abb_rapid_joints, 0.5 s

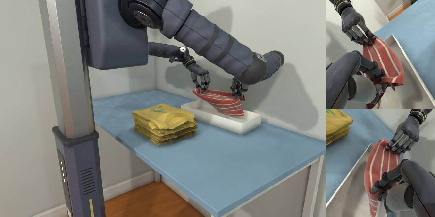R joints 50 27 -48 63 97 -79 -79, 572 -120 143, -2 19 -98, -12 97 19, 0, tips 10 48 120, 23 50 125, 4 59 127, -13 49 122, -28 50 109. L joints 59 39 -75 81 108 -49 -60, 546 89 142, 2 -19 -98, -12 97 -19, 0, tips 17 -47 121, 22 -59 126, 5 -56 125, -13 -51 122, -28 -54 110. Torso joints 805. Base. Camera -325 -818 442, 55 78 -30, 81 -58 -2
T_ROB_R: MoveAbsJ [50.3,27.1,-48.0,63.1,97.0,-78.6,-79.2], vmax, fine, tool0;
T_ROB_R: g_MoveTo 0.0;
T_ROB_R: Set_thumb [9.8,48.2,120.5];
T_ROB_R: Set_index [23.0,50.0,124.6];
T_ROB_R: Set_middle [4.0,59.0,126.9];
T_ROB_R: Set_ring [-12.5,49.0,121.8];
T_ROB_R: Set_little [-27.6,49.8,109.4];
T_ROB_L: MoveAbsJ [58.7,38.8,-75.3,81.4,107.9,-49.2,-60.3], vmax, fine, tool0;
T_ROB_L: g_MoveTo 0.0;
T_ROB_L: Set_thumb [16.5,-46.6,121.3];
T_ROB_L: Set_index [22.2,-59.1,125.8];
T_ROB_L: Set_middle [4.8,-56.2,124.8];
T_ROB_L: Set_ring [-12.6,-51.3,121.7];
T_ROB_L: Set_little [-27.8,-54.0,109.6];
Set_torso [805.0];
Set_base [0.0,0.0,0.0];

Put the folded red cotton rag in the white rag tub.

T_ROB_R: MoveAbsJ [49.6,25.3,-49.0,58.8,96.5,-77.0,-83.0], vmax, fine, tool0;
T_ROB_R: Set_thumb [18.7,67.9,110.4];
T_ROB_R: Set_index [19.4,36.6,118.1];
T_ROB_R: Set_middle [4.8,46.3,121.3];
T_ROB_R: Set_ring [-12.4,49.0,121.5];
T_ROB_R: Set_little [-27.5,50.2,109.4];
T_ROB_L: MoveAbsJ [56.0,37.1,-74.6,77.6,108.2,-48.6,-64.3], vmax, fine, tool0;
T_ROB_L: g_MoveTo 0.2;
T_ROB_L: Set_thumb [18.6,-66.7,111.0];
T_ROB_L: Set_index [20.1,-40.8,118.4];
T_ROB_L: Set_middle [4.9,-48.7,121.0];
T_ROB_L: Set_ring [-12.6,-52.0,121.7];
T_ROB_L: Set_little [-27.7,-54.0,109.7];
